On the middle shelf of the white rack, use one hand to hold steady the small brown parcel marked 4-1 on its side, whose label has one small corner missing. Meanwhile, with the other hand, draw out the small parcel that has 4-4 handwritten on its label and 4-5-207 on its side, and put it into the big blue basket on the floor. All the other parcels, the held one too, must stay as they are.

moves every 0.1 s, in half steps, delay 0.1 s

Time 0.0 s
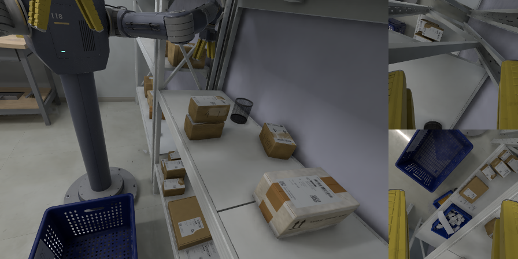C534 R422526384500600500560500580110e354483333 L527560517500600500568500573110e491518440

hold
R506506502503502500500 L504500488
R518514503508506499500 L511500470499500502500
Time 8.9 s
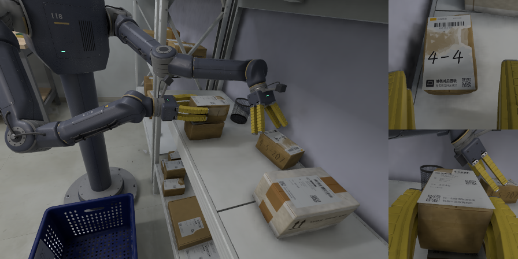C534 R519575394595503531531500405078e384607367 L587586381535569437413499451110e481550432

L509534485
L509526489498502499490
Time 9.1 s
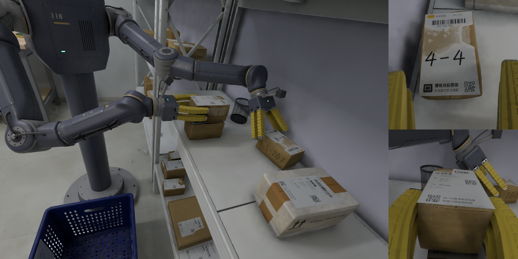C534 R519575394595503531531500405078e384607367 L588590379535569436412500452110e483551434

L505518491
L503516492
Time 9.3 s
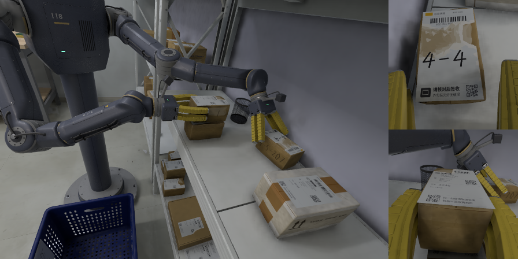C534 R519575394595503531531500405078e384607367 L589592378534568435412500453108e484552435

hold
hold
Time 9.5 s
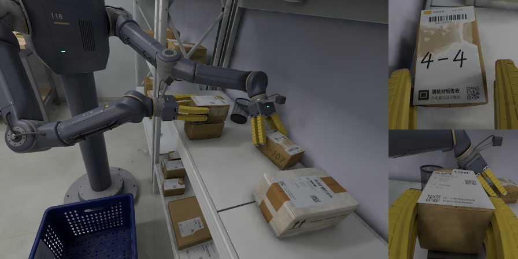C534 R519575394595503531531500405078e384607367 L589593378534568435412500453100e485552435

L500500500
L500500500500500500475
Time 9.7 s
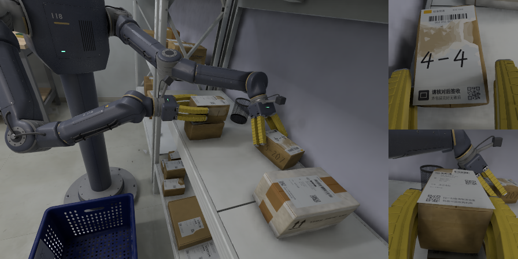C534 R519575394595503531531500405078e384607367 L589593378534568435412500453100e485552435

hold
hold
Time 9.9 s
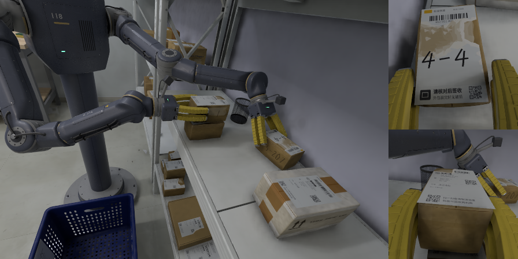C534 R519575394595503531531500405078e384607367 L589593378534568435412500453085e485552435

hold
hold
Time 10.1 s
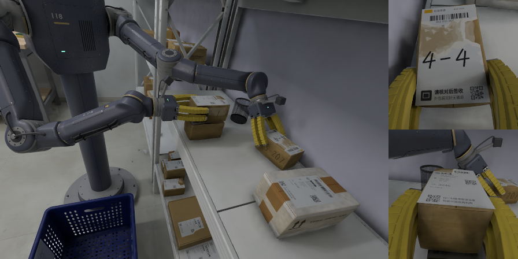C534 R519575394595503531531500405078e384607367 L589593377534568436412500453080e485552435

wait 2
L500498500500500500490
hold
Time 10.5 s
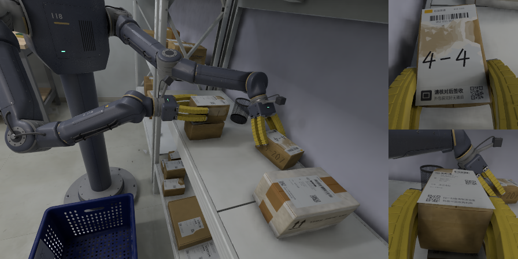C534 R519575394595503531531500405078e384607367 L589593377534568436412500453080e485552435

hold
hold
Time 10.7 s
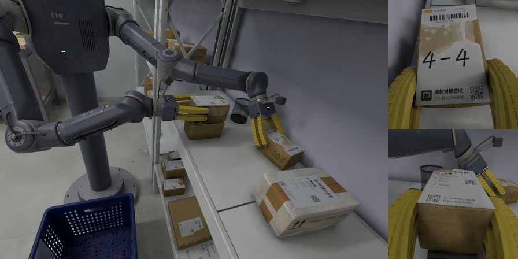C534 R519575394595503531531500405078e384607367 L589593377534568436412500453080e485552435

L499492502
L499484504
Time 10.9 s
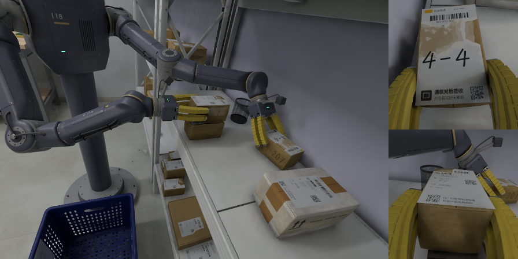C534 R519575394595503531531500405078e384607367 L589593378534568436412499453080e485552435

L495474509
L493470515
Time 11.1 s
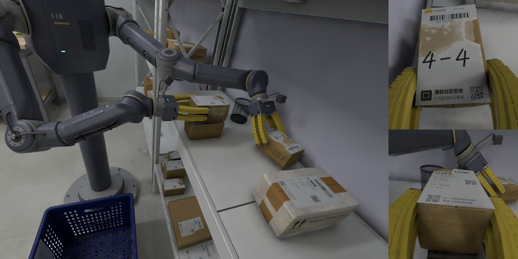C534 R519575394595503531531500405078e384607367 L589590378534568436412500453080e484551434

L491470518
L491476515
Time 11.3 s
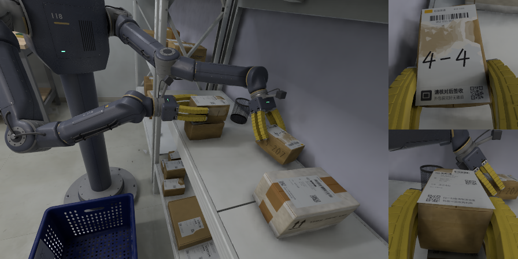C534 R519575394595503531531500405078e384607367 L588587380534568436412500453080e482551433

L495486509
hold
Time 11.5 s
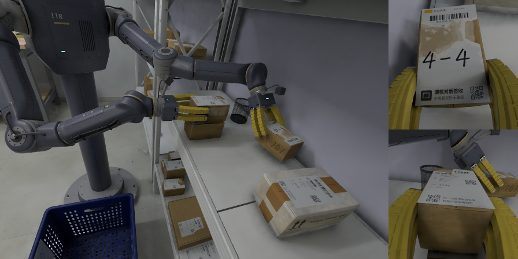C534 R519575394595503531531500405078e384607367 L587585381534568436412500453080e482550432

hold
hold
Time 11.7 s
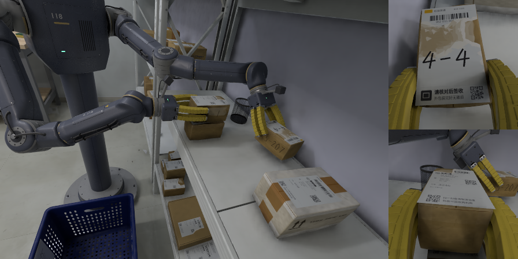C534 R519575394595503531531500405078e384607367 L587585382534568436412500453080e482550432

L497484510506502495500
L494468521514504488500
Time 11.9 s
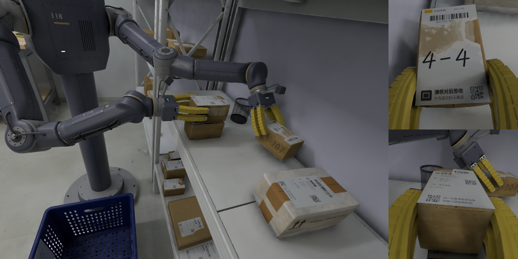C534 R519575394595503531531500405078e384607367 L587585382535569437412501453080e481550432

L488450529523506480500
L483442535530504475500
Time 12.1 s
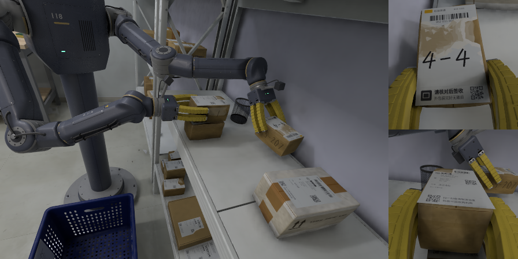C534 R519575394595503531531500405078e384607367 L586580385538571441411511455080e478549429

L477430543537502468500e443488459
L472422546542500462500e437506461
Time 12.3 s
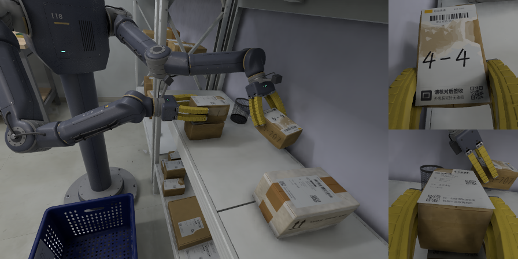C534 R519575394595503531531500405078e384607367 L584573390546574450413526459080e473548425

L470418545543496458500e441540472
L470420542542492456500e453570489
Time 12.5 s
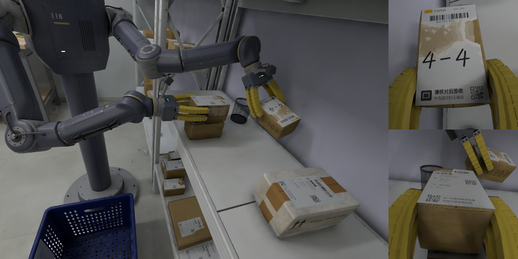C534 R519575394595503531531500405078e384607367 L581564395557573462419545463080e466552422

L468422538538490454500e463584502
L461422533537490453500e472592514
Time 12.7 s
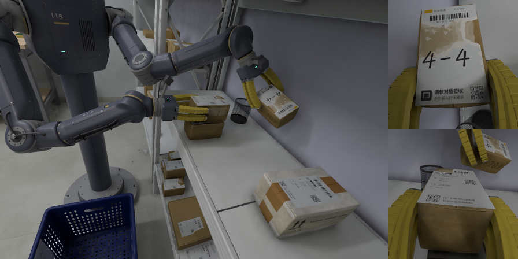C534 R519575394595503531531500405078e384607367 L577556399570567475429562468080e462560422

L447422522532488449500e474602523
L432422513528486448500e479604534
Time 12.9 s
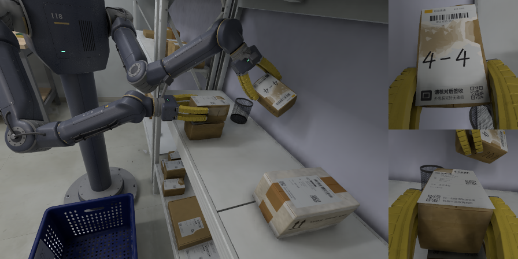C534 R519575394595503531531500405078e384607367 L572547402582556485442577474080e460570424

L412420503523486447500e488602544
L398416494518488448500e507588553
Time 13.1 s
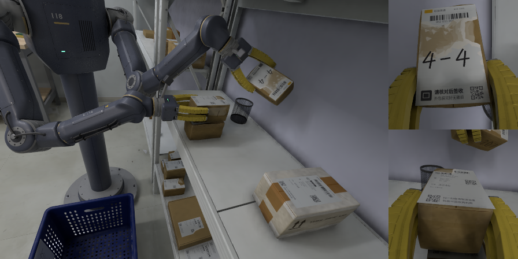C534 R519575394595503531531500405078e384607367 L564539403591540494459589479080e458581428

L389412483511488453500e525564552
L385412479508488458500e542534548
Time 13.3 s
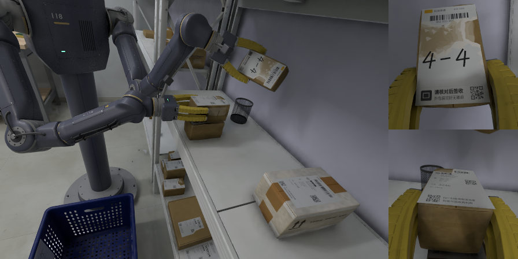C534 R519575394595503531531500405078e384607367 L552530401597524499476595482080e460588434

L379422482503490460500e522522530
L372436492501492460500e501524518
